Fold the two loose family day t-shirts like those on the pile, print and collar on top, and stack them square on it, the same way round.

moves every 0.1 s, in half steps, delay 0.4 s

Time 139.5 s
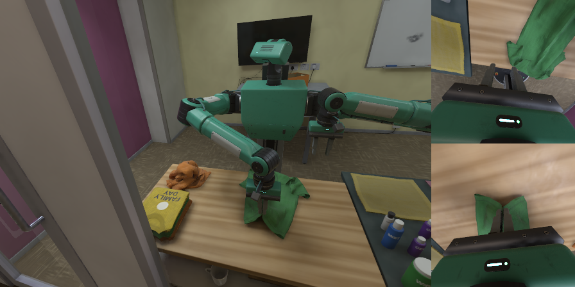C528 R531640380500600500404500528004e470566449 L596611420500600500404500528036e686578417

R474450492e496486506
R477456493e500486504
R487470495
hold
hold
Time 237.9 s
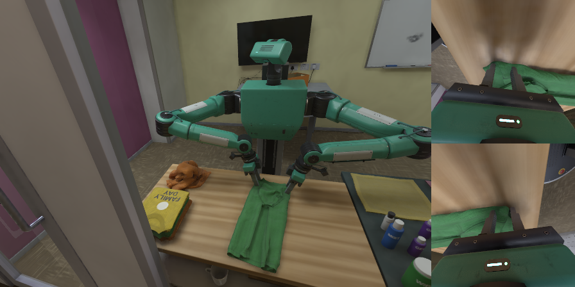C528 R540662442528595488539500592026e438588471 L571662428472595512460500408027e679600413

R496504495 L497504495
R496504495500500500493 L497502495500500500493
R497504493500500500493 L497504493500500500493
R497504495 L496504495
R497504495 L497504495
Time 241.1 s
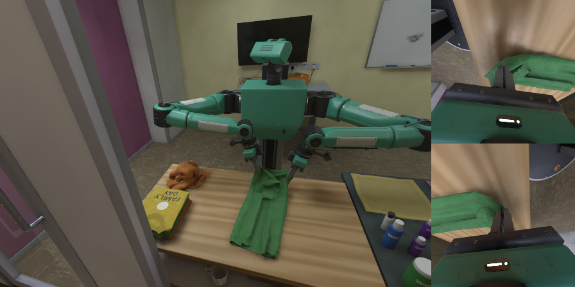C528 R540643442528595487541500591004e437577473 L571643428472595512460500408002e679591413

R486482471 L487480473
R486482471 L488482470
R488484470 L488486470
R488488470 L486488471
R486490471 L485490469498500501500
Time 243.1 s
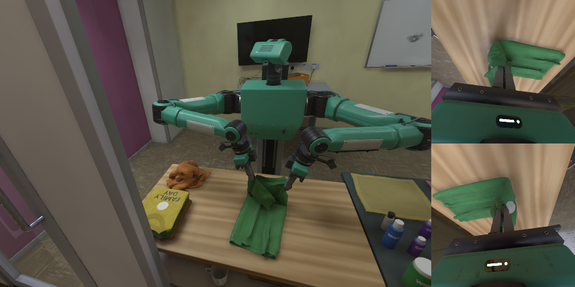C528 R529633415528595487541500591004e437574473 L559633400472595512460500408002e667587407

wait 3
R494500487 L494500487
R487504473500498500500 L488502470e484498494
R484508466 L486506465
R484508466 L486508467
R485508469 L485510469
R485510469 L485512469
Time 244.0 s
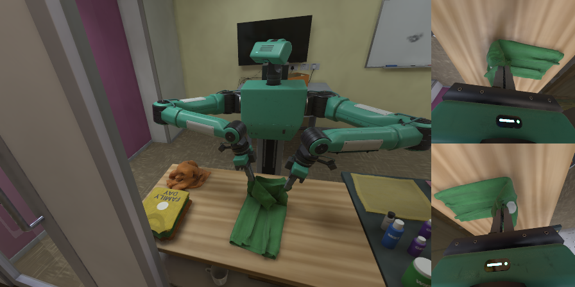C528 R527633412528595488540500592004e437575473 L558634397472595512460500408002e665587407

R485512469 L487514468501500502500
R485514469 L487514468
R487516468 L487514468
R487516468 L487514468
R485516469502500499500 L486518471502500499500
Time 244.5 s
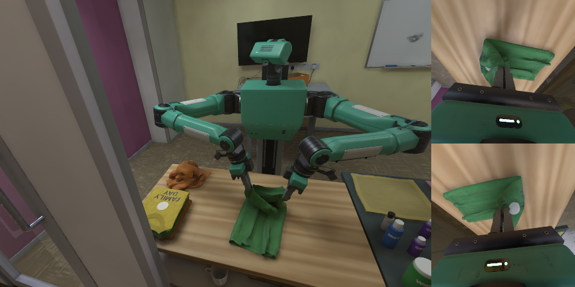C528 R522637401528595488540500592004e438578471 L553638387472595513460501408002e660589405

R486520471504500498500e513514485 L486520471504500498500
R486524471504500498500e515512484 L487524468504498498500
R486526471504500498500 L487526468504498498500
R486528471505500497500 L486528471504500498500
R488530470504500498500 L487528473504500498500
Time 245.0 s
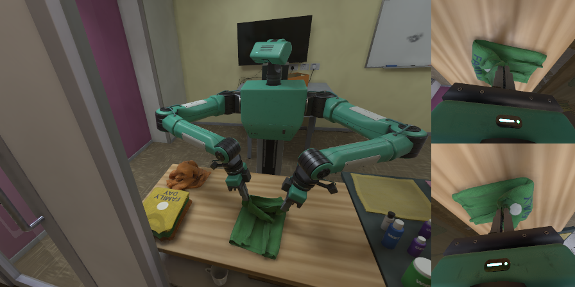C528 R519642393529595490540498592004e441582467 L550642379472595515460502408002e653591403

R488530470504500498500 L487530473505500497500
R487526473505500497500 L489528472505500497500
R488526475505500497500 L489524472505500497500
R487524473504500498500 L489522472505500497500
R490522474505500497500 L488522475505500497500
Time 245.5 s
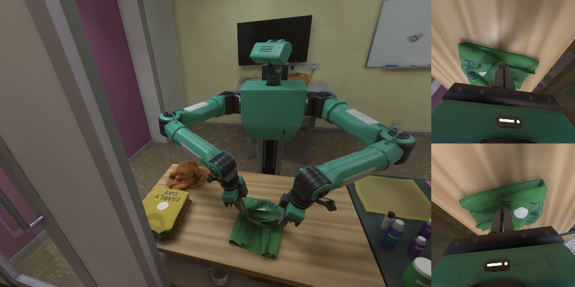C528 R515650384531595494539493592004e445587463 L546651370474595519460508408002e644596402

R489518476505500497500 L489520476503500496500
R493510486 L494510487501500497500
L499502498
R502498504
hold
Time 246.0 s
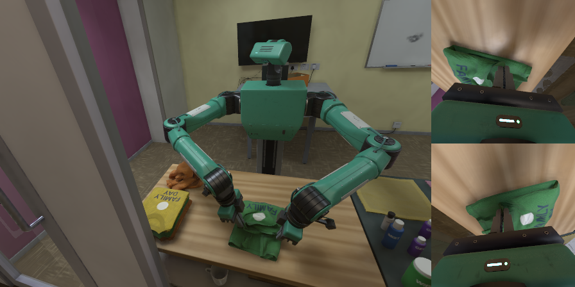C528 R512657377534594500539486591004e450592459 L543657362476594524460514409002e634599402

hold
hold
R493500490 L497500488
R487502477501502502500 L492500477
R489502476 L492500477
R492502484500500500510 L494500483500500500510
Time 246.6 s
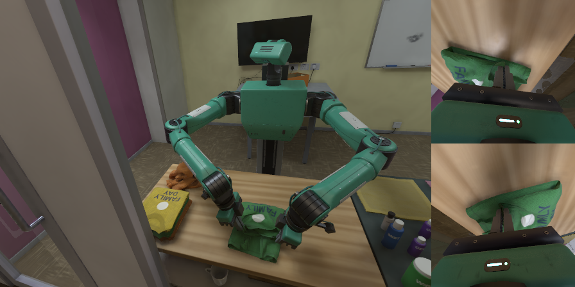C528 R512657376534594500539486591004e451593459 L543658362477594524461514409002e633600402

R495500494500500500507 L498498490500500500509
R499498498500500500508 L499498498498500501518
L498496501
R499498498498500501510 L500498500
R497498495493500503500 L497498495493500503500
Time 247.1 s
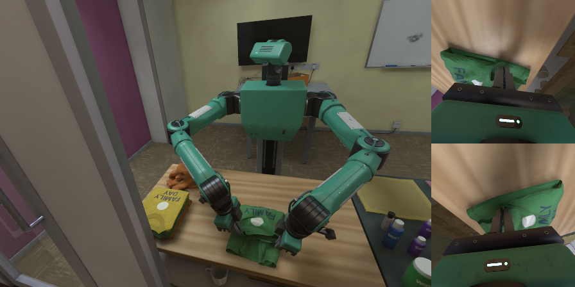C528 R509658371534594500540485591015e454594456 L541658357477594525461514409012e626600402

R495496489486500507500 L495496489487500506500
R493494481484500508500 L492494484484500508500
R492492477484500508500 L490492478482500509500
R490492478482500509500 L492492477483500506503
R490490483482500509505 L494488478483498506505
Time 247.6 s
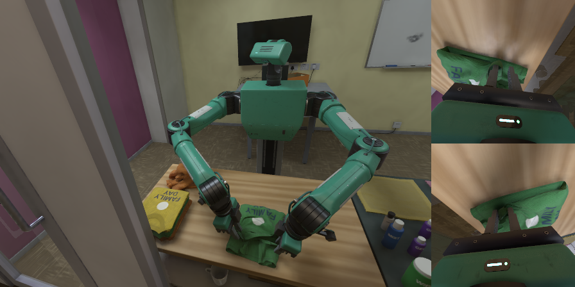C528 R508658370532595497540489591023e453593457 L540658355475595521460510409022e628599402

R488478488486500507500 L499476483484498508500
R486464493486500504503 L505464487486500507503e517480499
R486450498486500504500 L512452488487500506500
R483446506489500505500 L514446491489500505500
R484450514493500503500 L520448500493500503500
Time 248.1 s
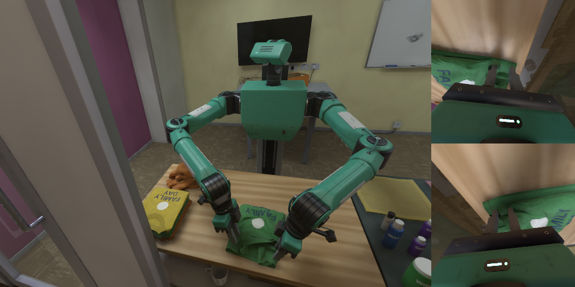C528 R506656364525595482540507591028e452590458 L538656349469595506461493408027e631598401

R486454522496500502504 L526454508498500501504
R489458538 L532458520
R492458553 L538458533
R496460566e465476539 L545460543
R499464569e469476537 L546464547
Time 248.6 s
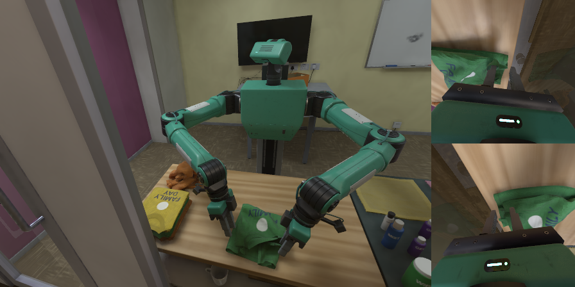C528 R501643365521594473540517590034e445583463 L541644347465594497461483409034e639591401

R499480545e482490522 L531480532
R499494516502500499503e497498504 L510494513
hold
hold
hold
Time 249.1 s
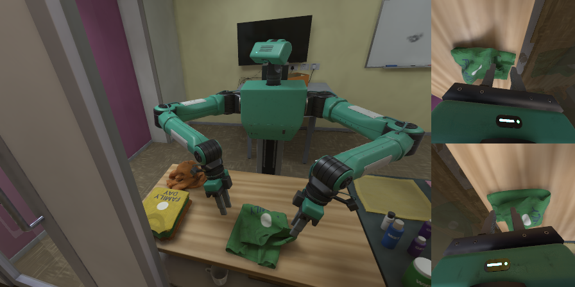C528 R500633380521594472539518590034e436577473 L552634356465594497461483409034e654587403

hold
hold
R501498502
hold
hold
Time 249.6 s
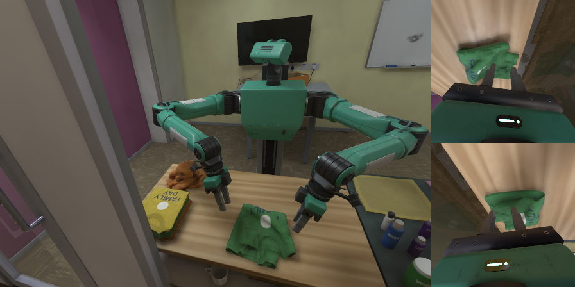C528 R499633380521594473539517590037e436577473 L552634357465594498461483409034e654587403

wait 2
R505500496499486507500 L502502499494512496500
R506502490499472512500 L503506496489524492500
R508504489497466512500 L502508495489528490500
R506504490497466512500 L500508496489528492500
R506504490498468514500 L501506497489528492500
R508504489498468514500 L501506497489528490500
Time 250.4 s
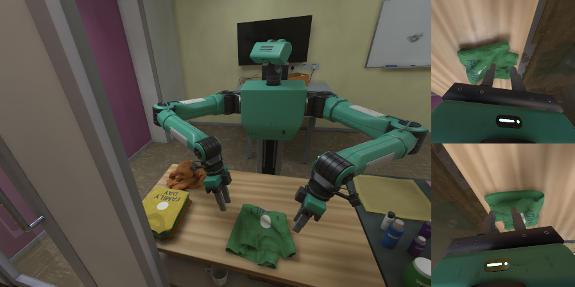C528 R500633380520594474532519593037e438577471 L552634357467594497455482413034e653587403

R509506491498466514500 L501506497489528490500
R507506492497466512500 L501508497489528490500
R507506492497468512500 L501508497489528490500
R506506490498468514500 L499508498489528492500
R506508490498468514500 L501508497489528492500
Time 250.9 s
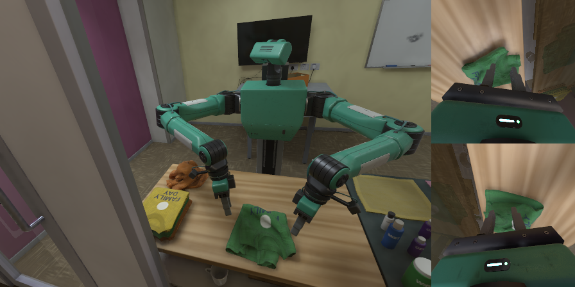C528 R502635376515597479495522597037e443577466 L553637355475597495430479432034e649586402

R506508490498468514500 L501508497489528490500
R507508492497468512500 L499508498487528491500
R507508492497466512500 L500508500489528492500
R507508492498466514500 L500508500489528492500
R509508491500468513500 L499508498489528490500
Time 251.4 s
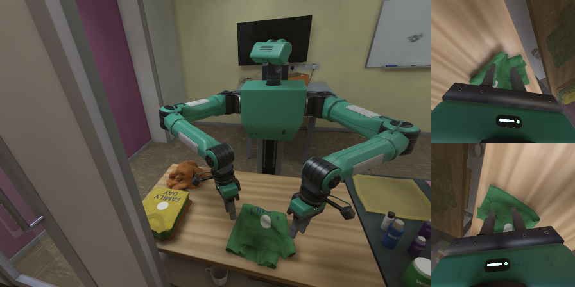C528 R504638373510598480466522592037e448577461 L553640353481598492414480453034e646586402

R507508492499470512500 L500508500491526491500
R506508490501470511500e525498482 L500508500494526492500
R508508489501470511500 L498508501496526491500
R510508489500470509500 L498508501496526491500
R508512489500470509500 L498508501497526493500
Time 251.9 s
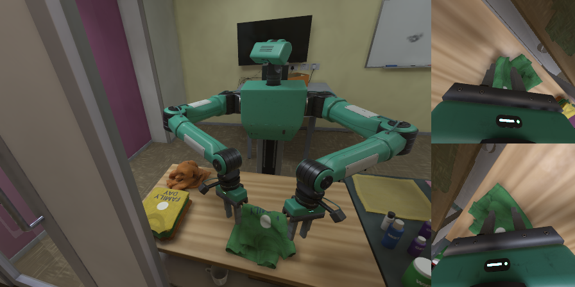C528 R506640370503598482437516576037e453578458 L552643353487598486403484480034e644586402

R506510490501470511500 L498508501497526493500
R507510492502468510500 L498510501496526491500
R506512495502468510500 L498510501496526491500
R505514496500470509500 L498510501496524491500
R505516497500472509500 L499512503496522491500
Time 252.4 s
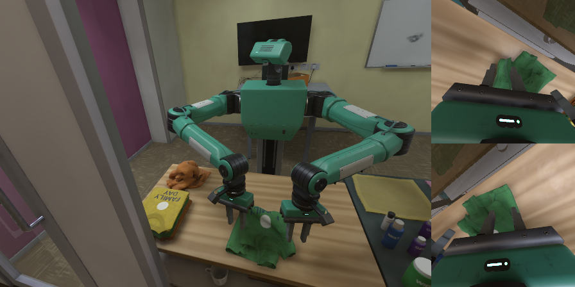C528 R508644367499598483417509554037e458578454 L552645352491598485401491505034e641586401

R502520499501484506500 L499516503497516495500
R501522502 L501522502
R501526502500500500500 L501526502
R501526502 L501526502
R501516502 L501516502
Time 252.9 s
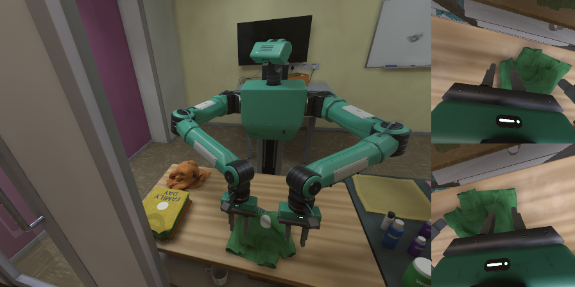C528 R509648365495598483404500529037e462581451 L551649352495598483404500528034e639587401

hold
L499498503
hold
R501500502 L499500503
R503514505 L501510506
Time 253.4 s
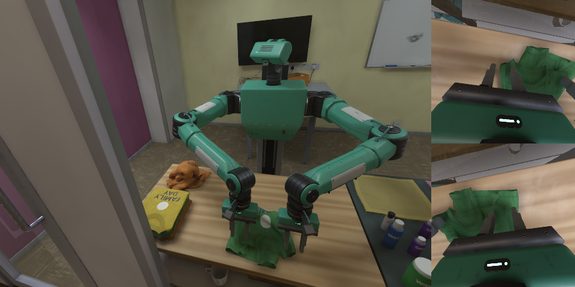C528 R509654365495599484404500529037e462583451 L551655352495598483404500529034e639590401

R502528508 L502522508
R502528508 L503524507500498500500e498508501
R503518505499500498495 L501516506500498500497
R504508503 L500506504
R504502503500500500495 L500502504500500500495
R505498502
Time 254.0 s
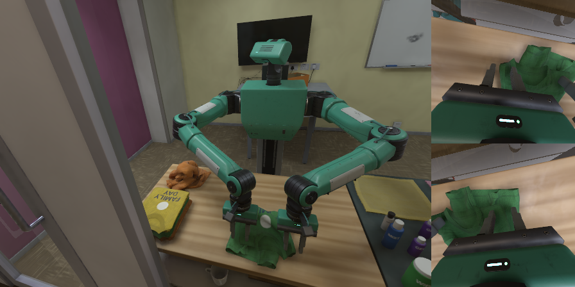C528 R510658365495599484404500529037e462586451 L551659353495598483404500529034e639591401

R504498500500500500495 L501498502500500500496
R506498499
R507500501498500501490 L498496501500500500490
R509498500
R509498500500500500494 L497498504500500500494
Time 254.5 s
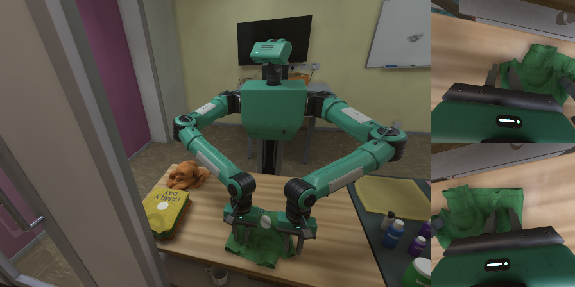C528 R511660366495599483404500529022e462586450 L552661353495598483404500528022e639591401

R511498499500500500494 L497498504500500500494
R508500498
hold
hold
R501498502500500500490
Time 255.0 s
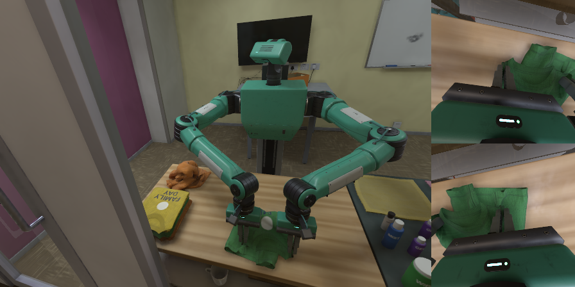C528 R513660365495598483404500529006e464586450 L551660353495599483404500529005e638591401

hold
hold
R502500504
R501498502 L499496503
R496488502500502500500 L496486502498502501500
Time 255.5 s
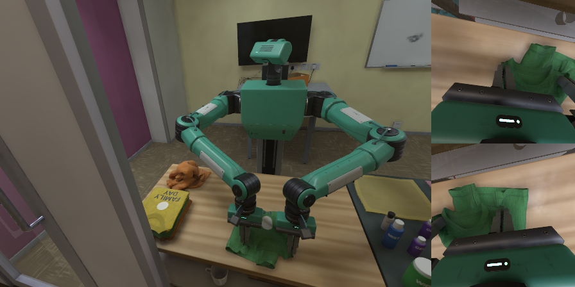C528 R514660365495598483404500529005e465587449 L551660353495599483404500529005e638591401

R495476503500504500500 L493476499498506501500
R492474502499504498500 L492474497499506498500
R488478499501506497500 L488476497499506498500
R485484496501506497500 L485482496500506500500
R483488497500506500500 L484490494500506500500
R481492498 L483496492
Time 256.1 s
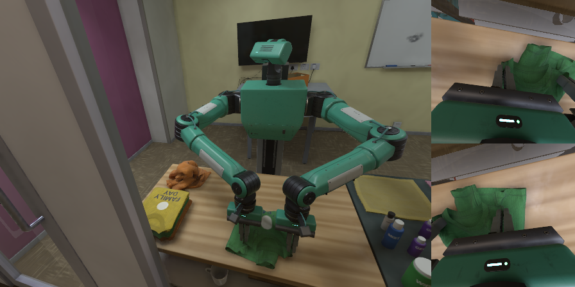C528 R513656365495598483405500531005e464585450 L550657353495598483405501531005e637589401

R480496496 L481498492
R477500493 L475500490
R474502492 L471500490
R472504491 L470504488
R472506491 L472506487
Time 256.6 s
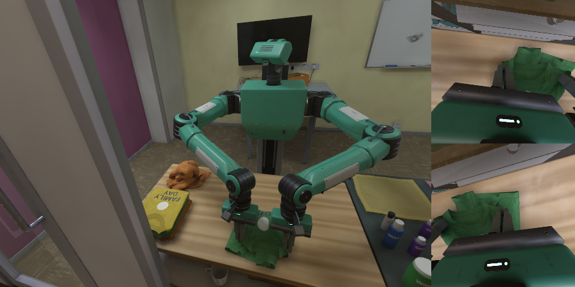C528 R508654363495599484406501535005e463584450 L545655350495598483406501535005e632589401

R482504495 L481502493
hold
hold
hold
hold
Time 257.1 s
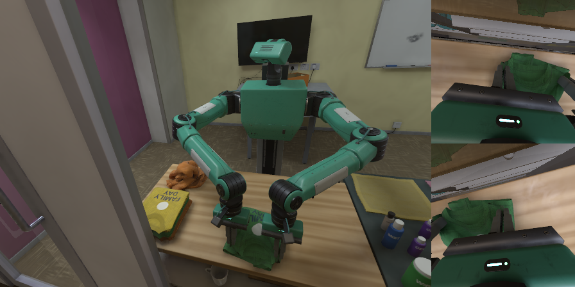C528 R501656360495599484406501535005e461586451 L537656347495598483406501535005e622590401

R498504501 L500506500
R498510501 L498512501
R500510500 L498510501
R501506502497502499510 L500506500499500498505
R499500503497502499506
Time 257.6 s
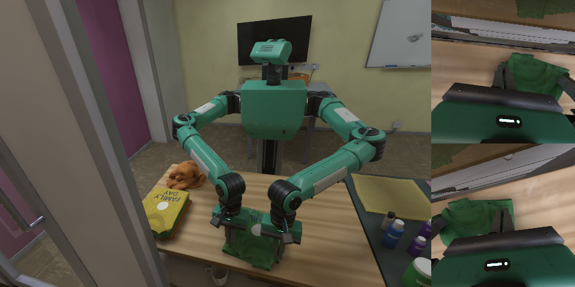C528 R501656360495599484406501535005e461586451 L538656347495598483406501535005e622591401

hold
hold
hold
hold
hold
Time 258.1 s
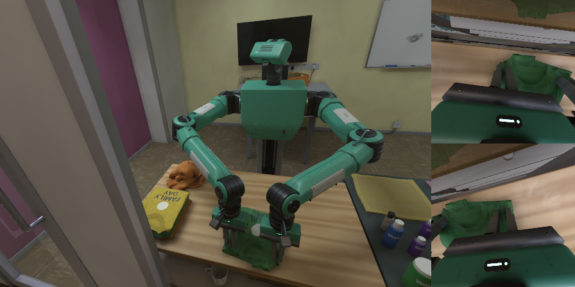C528 R501658360495598483407502536015e461587451 L537658347495598483406502535009e621591402

R499498503500500500497
hold
R501498502500500500504
R501498502500500500514 L501498502500500500511
hold
R499498503500500500510 L502498504500500500516
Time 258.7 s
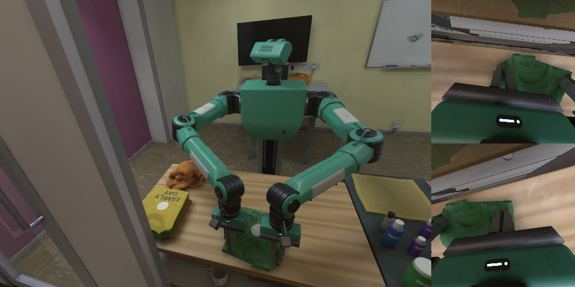C528 R500658360495598483407502536006e461587451 L537658347495598483406502535009e621591402

L504498503
R497494504500500500503 L503494501500500500503
R498484505 L503486501
R500474504498500501503 L502476504500500500503
R501460506 L503462507
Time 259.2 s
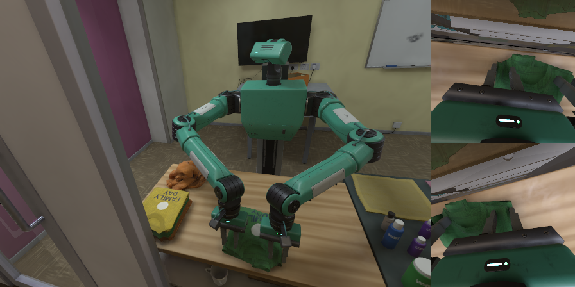C528 R500658360495598483407502536030e461587451 L537658347495598483406502535030e621591402

R502446508500498500504 L505450506500500500504
R500442509 L506444508
R501446511 L503446512
R496450515 L502448519498500501500
R489456519e491472509 L503452530495502503500
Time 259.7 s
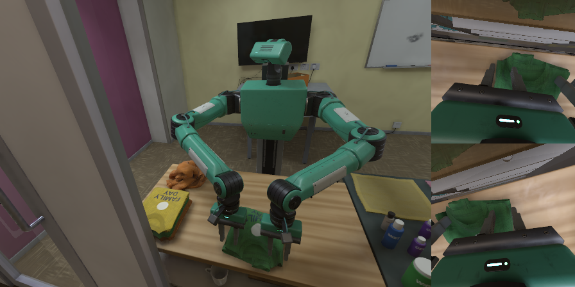C528 R500651361495598483407502535041e459582453 L538652347495598483406502535040e623587401

R479458525e480474518 L503452543495500503500
R472460533500500500503 L502454556495500503503
R463460539 L502452570494500501500
R456462543500500500503 L501452581496500500504
R452464547 L501452590496500502500
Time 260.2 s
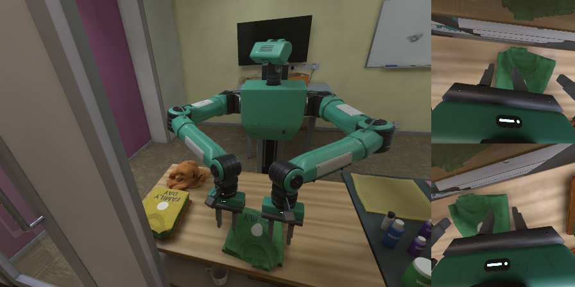C528 R498638365495598483406502535040e455575457 L539639352494598481407502535040e628580401

R454468548 L500458589496500502500
R472478531 L501474557
R492492511 L501490522
hold
hold
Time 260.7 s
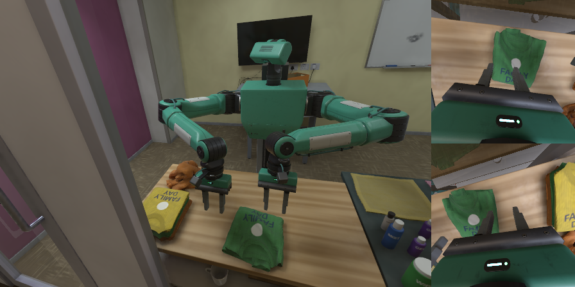C528 R487628376495598482406502535044e442570468 L539626373493597475406502535044e636572402

hold
hold
R502496504
L501498502
R502498504
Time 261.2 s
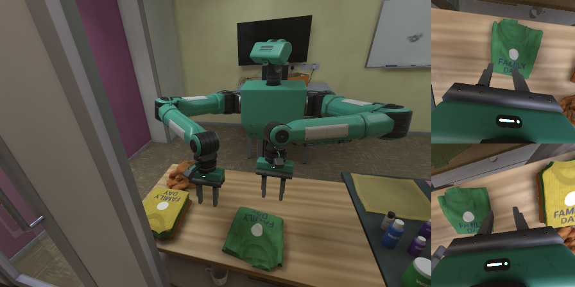C528 R484627378495598483406502535044e441570469 L539624377493597475406502535044e636571402

hold
hold
hold
R515504480501502502500 L473508528495502503500
R527512459501502502503 L444518555490502502500
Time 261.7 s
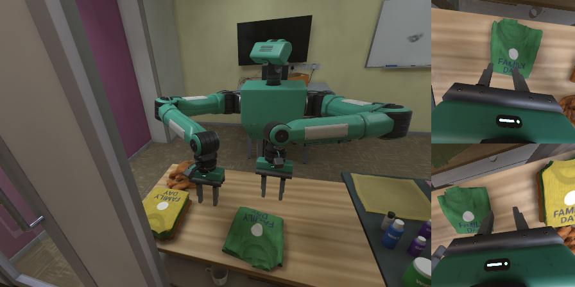C528 R484626379495598483406502535044e441570469 L539624378493597475406502535044e636571402

R531520454500502500500 L438526560487502502500
R529524458500504500500 L442530554488502503500e444502502
R528526465 L450534548488502503500
R526530470500502500500 L456534538488502503500
R522534476 L464538531490502502500
R522538481500502500500 L470542521490502502500
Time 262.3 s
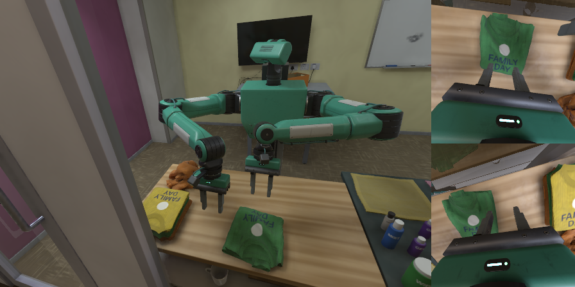C528 R489630370495598483407501536047e450572461 L528629388491594468407503536044e625572403

R521544488 L476546511
R520548491 L482550504
R517554494 L486554502
R512554497 L490554502
R506548499 L496548502
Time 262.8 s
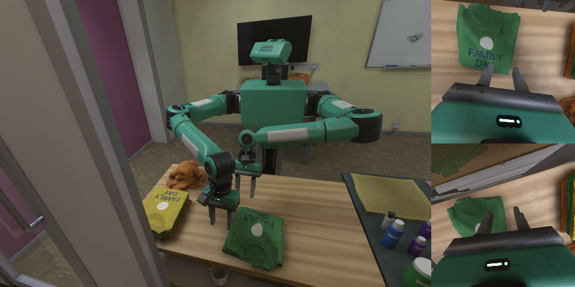C528 R496640363495599484408501538047e457578454 L517640396488591459407505537044e614576403

R505540502 L499540503
R504534503 L501536502
R501528502 L501530502
R501516502 L501516502
hold
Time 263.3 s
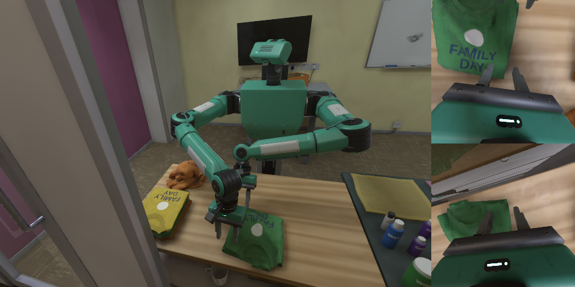C528 R498654361494599484408501538047e460585452 L514654396488591459407505537044e610584404

hold
hold
hold
hold
R500498500 L502498499
